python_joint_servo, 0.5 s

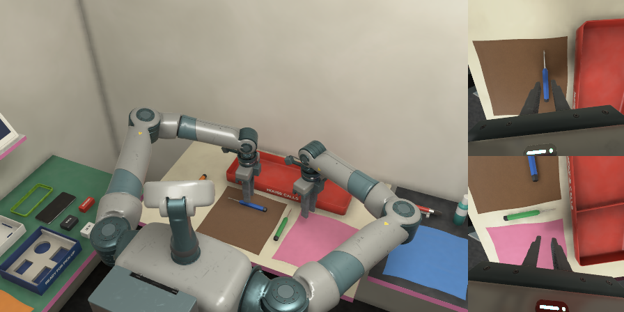R joints 87 29 -85 98 -93 94 -3, 618 -121 71, 0 0 -100, 95 -32 0, 27. L joints 101 26 -108 97 98 -75 -16, 619 106 54, 1 0 -100, 100 9 1, 28. Torso joints 616. Base. Camera -528 -451 1329, 67 36 -65, 44 -90 -4
right.servo_j([1.513, 0.512, -1.485, 1.709, -1.618, 1.634, -0.057])
right.gripper.move(0.027)
left.servo_j([1.759, 0.453, -1.891, 1.699, 1.702, -1.316, -0.275])
left.gripper.move(0.028)
torso.move(0.616)
base.move(0.000, 0.000, 0.000)

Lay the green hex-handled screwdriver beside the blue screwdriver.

right.servo_j([1.492, 0.450, -1.480, 1.780, -1.633, 1.642, 0.754])
right.gripper.move(0.030)
left.servo_j([1.808, 0.638, -1.958, 1.712, 1.722, -1.304, 0.188])
